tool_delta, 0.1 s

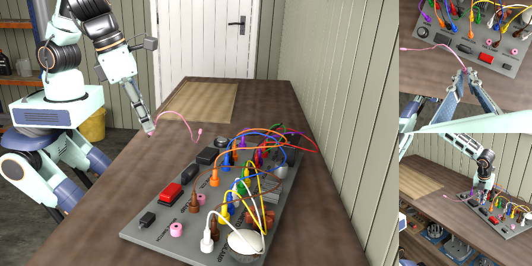R -122 271 674, 33 94 8, 21 1 -98, 10. Base. Camera 446, 0 40 91, 100 0 0

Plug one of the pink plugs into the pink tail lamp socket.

R521546505494514514490
